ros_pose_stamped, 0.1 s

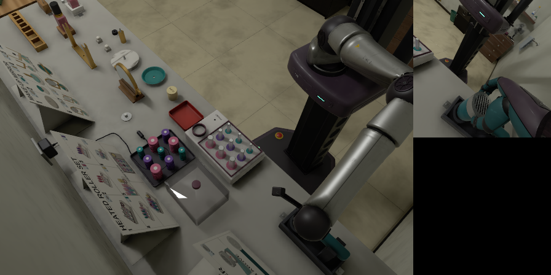R 399 340 175, 0 0 -100, -97 -26 0, 52, tips 16 13 125, 24 79 125, 5 80 125, -10 43 56, -22 42 51. Base. Camera 799 440 1067, -27 -45 -85, -84 54 -2
pose: {position: {x: 0.3990, y: 0.3402, z: 0.1750}, orientation: {x: 0.794, y: -0.608, z: -0.001, w: 0.000}}
gripper: {position: 0.0517}
thumb: {thumb_x: 0.0156, thumb_y: 0.0129, thumb_z: 0.1245}
index: {index_x: 0.0242, index_y: 0.0794, index_z: 0.1255}
middle: {middle_x: 0.0051, middle_y: 0.0798, middle_z: 0.1254}
ring: {ring_x: -0.0099, ring_y: 0.0432, ring_z: 0.0557}
little: {little_x: -0.0217, little_y: 0.0416, little_z: 0.0511}
base: {forward: 0.0000, left: 0.0000, turn_left: 0.000}

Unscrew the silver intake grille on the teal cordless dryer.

pose: {position: {x: 0.3994, y: 0.3402, z: 0.1750}, orientation: {x: 0.814, y: -0.581, z: -0.001, w: 0.001}}
gripper: {position: 0.0571}
thumb: {thumb_x: 0.0157, thumb_y: 0.0094, thumb_z: 0.1245}
index: {index_x: 0.0242, index_y: 0.0835, index_z: 0.1255}
middle: {middle_x: 0.0051, middle_y: 0.0839, middle_z: 0.1254}
ring: {ring_x: -0.0103, ring_y: 0.0428, ring_z: 0.0558}
little: {little_x: -0.0211, little_y: 0.0409, little_z: 0.0513}
base: {forward: -0.0002, left: -0.0003, turn_left: 0.000}
